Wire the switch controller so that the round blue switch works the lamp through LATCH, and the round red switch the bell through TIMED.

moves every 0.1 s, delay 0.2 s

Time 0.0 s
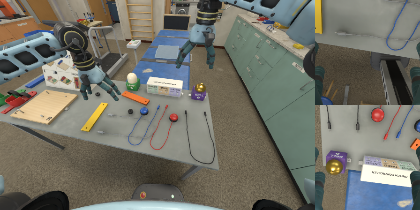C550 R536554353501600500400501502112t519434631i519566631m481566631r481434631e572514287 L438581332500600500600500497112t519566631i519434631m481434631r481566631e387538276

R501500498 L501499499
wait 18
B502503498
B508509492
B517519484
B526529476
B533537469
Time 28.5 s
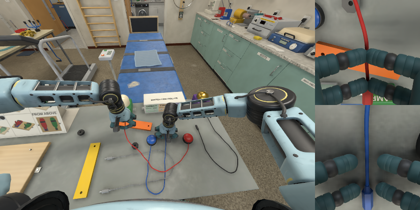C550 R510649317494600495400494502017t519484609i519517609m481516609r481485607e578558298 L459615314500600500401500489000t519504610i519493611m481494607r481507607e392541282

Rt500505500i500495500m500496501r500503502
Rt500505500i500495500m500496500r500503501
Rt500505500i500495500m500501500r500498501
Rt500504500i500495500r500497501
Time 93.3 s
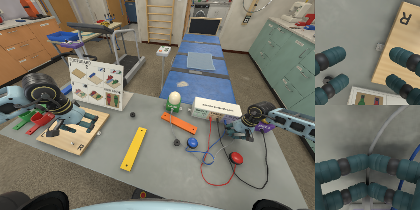C550 R606642315498600494404500526000t519495610i519507609m481507608r481493608e624555250 L420602303500600500400500502044t519530614i519470614m481470614r481530614e372552244

R503498508
R503499507
R502499506
hold
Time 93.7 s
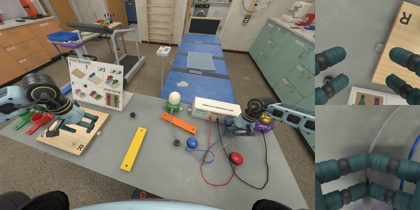C550 R607641318497599490403500526000t519495610i519507609m481507608r481493608e623554255 L420602303500600500400500502044t519530614i519470614m481470614r481530614e372552244

hold
hold
Rt500510492i500486488m500489491r500511491
Rt500511490i500484485m500487489r500513488
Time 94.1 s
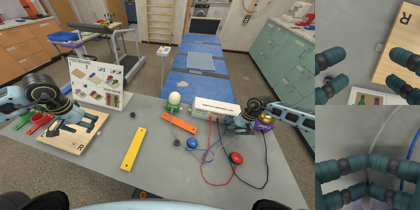C550 R608641320497599490403500526000t519495610i519507609m481507608r481493608e622554257 L420602303500600500400500502044t519530614i519470614m481470614r481530614e372552244

Rt500513489i500482483m500486487r500514486
Rt500514487i500480480m500484484r500516483
R501499501t500515485i500478477m500482481r500518480
R501499503
R502499505
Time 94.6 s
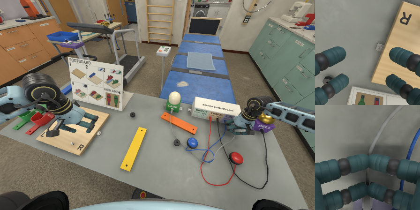C550 R608641320497599490403500526000t519496610i519507609m481507608r481493608e622554257 L420602303500600500400500502044t519530614i519470614m481470614r481530614e372552244

R503499507
R503499509
R503500509
R502499508
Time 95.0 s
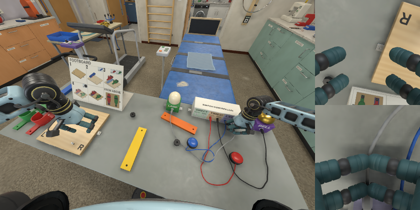C550 R608641321497599490403500526000t519496609i519507609m481506608r481493608e622554258 L421602303500600500400500502044t519530614i519470614m481470614r481530614e372552245

hold
hold
hold
hold
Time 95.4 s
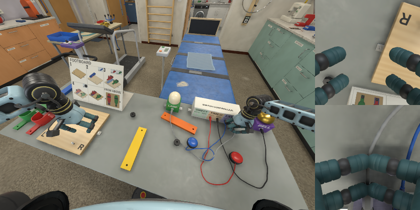C550 R609641323497599490403500526000t519496609i519507609m481507608r481494608e622554260 L421602304500600500400500502044t519530614i519470614m481470614r481530614e372552245

hold
R501499503
hold
hold
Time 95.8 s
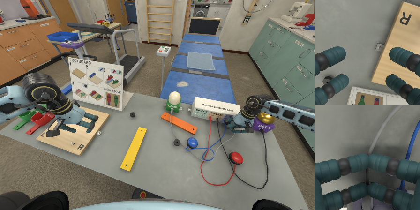C550 R609641323497599490403500526000t519496609i519507609m481507608r481494608e621554260 L420602304500600500400500502044t519530614i519470614m481470614r481530614e372552245

R501498504
hold
R501498505
hold
hold
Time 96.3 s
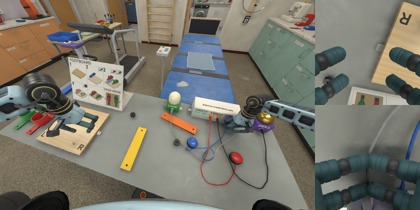C550 R609641323497599490403500526000t519496609i519507609m481507608r481494608e621554260 L421602304500600500400500502044t519530614i519470614m481470614r481530614e372552245

hold
R500499502
R500499500r500518481
R499499500t500509490i500484484m500487487r500513487
Rt500497496i500498494m500499496r500500496
Rt500489499i500509499m500509501r500491501
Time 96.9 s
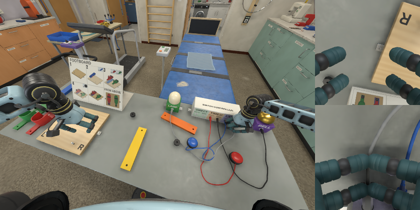C550 R609641323497599490403500526000t519496609i519507609m481507608r481494608e621554260 L420602304500600500400500502044t519530614i519470614m481470614r481530614e372552245

Rt500488500i500511500m500511501r500489501
Rt500490502m500512503r500488503
Rt500496501m500506501r500493501
Ri500502501r500498501
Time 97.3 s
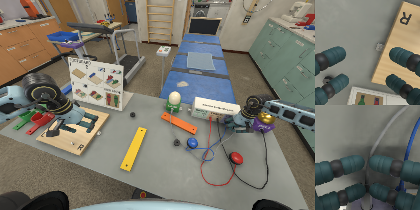C550 R609641323497599490403500526008t519487608i519512607m481512608r481488608e621554259 L420602303500600500400500502044t519530614i519470614m481470614r481530614e372552244

R500498498
R500494498m500499500
R500489498r500501500
R499481496
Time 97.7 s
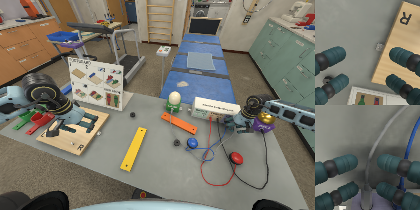C550 R609641323497599490403500526018t519483609i519517609m481518609r481482609e621554259 L420602303500600500400500502044t519530614i519470614m481470614r481530614e372552244

R497475493t500494500i500506500m500506500r500494500
R489469487501498500500t500487505i500513505m500513505r500487505
R479466481502496500500
R468460475503492499500
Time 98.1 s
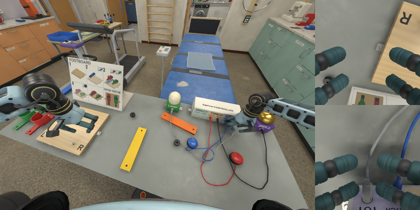C550 R608636322497599490403500526019t519482609i519518609m481518609r481482609e622553257 L420602303500600500400500502044t519530614i519470614m481470614r481530614e372552244

R459455470504490499500
R455450467504489499500m500502501
R453449465504489499500
R455451466504489500500
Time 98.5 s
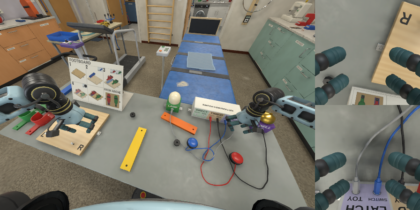C550 R600625316499600493402500520043t519470614i519529614m481529614r481470614e625552248 L420602303500600500400500502044t519530614i519470614m481470614r481530614e372552244

R459455468503490500500
R466463473502492500500
R474472479502494500500
R483483487501496500500
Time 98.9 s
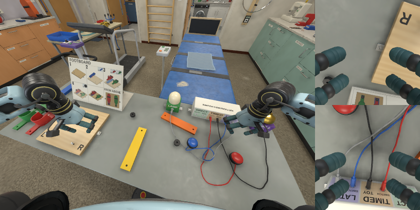C550 R587610306500600498400500508043t519470614i519530614m481530614r481470614e626552241 L420602303500600500400500502044t519530614i519470614m481470614r481530614e372552244

R491491493
hold
hold
hold
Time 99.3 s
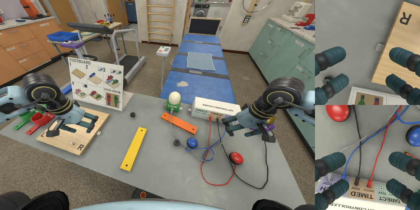C550 R580603301501600501400501503043t519470614i519530614m481530614r481470614e626552240 L420602303500600500400500502044t519530614i519470614m481470614r481530614e372552244

hold
hold
hold
hold
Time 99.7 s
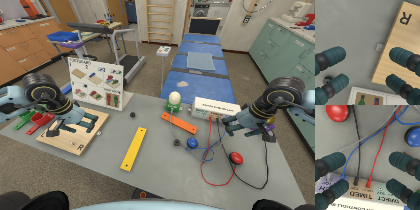C550 R580602301500600500400500503043t519470614i519530614m481530614r481470614e626552240 L420602303500600500400500502044t519530614i519470614m481470614r481530614e372552244

hold
hold
hold
hold
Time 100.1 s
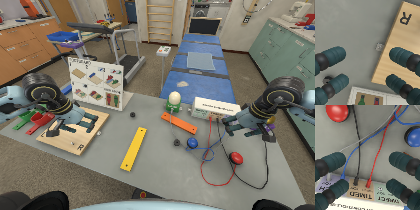C550 R580602301500600500400500503043t519470614i519530614m481530614r481470614e626552240 L420602303500600500400500502044t519530614i519470614m481470614r481530614e372552244

done
